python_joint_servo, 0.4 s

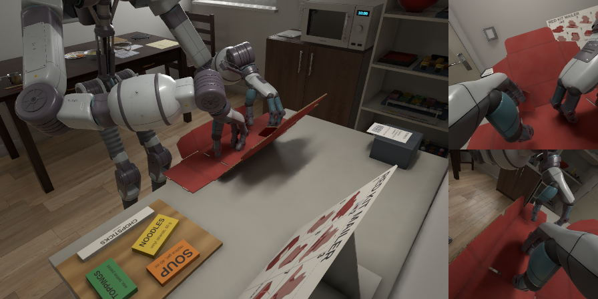R joints 67 30 -55 89 77 -77 -46, 685 -42 27, -1 -11 -99, -1 99 -11, 61, tips 22 17 153, 30 99 155, 6 99 154. L joints 34 23 -21 115 16 -73 40, 701 117 61, 17 -28 -94, -98 -10 -15, 60, tips 21 -17 153, 30 -98 155, 5 -98 154. Torso joints 516. Base. Camera 1247 -659 565, -57 61 -54, 74 67 -2
right.servo_j([1.172, 0.523, -0.968, 1.551, 1.351, -1.348, -0.797])
right.gripper.move(0.061)
right.move_thumb(0.022, 0.017, 0.153)
right.move_index(0.030, 0.099, 0.155)
right.move_middle(0.006, 0.099, 0.154)
left.servo_j([0.595, 0.395, -0.362, 2.002, 0.283, -1.277, 0.703])
left.gripper.move(0.060)
left.move_thumb(0.021, -0.017, 0.153)
left.move_index(0.030, -0.098, 0.155)
left.move_middle(0.005, -0.098, 0.154)
torso.move(0.516)
base.move(0.000, 0.000, 0.000)

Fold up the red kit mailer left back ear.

right.servo_j([1.175, 0.515, -0.993, 1.545, 1.311, -1.350, -0.782])
right.gripper.move(0.068)
right.move_index(0.030, 0.113, 0.155)
left.servo_j([0.609, 0.337, -0.433, 1.967, 0.084, -1.270, 0.738])
left.move_middle(0.005, -0.099, 0.154)
torso.move(0.515)
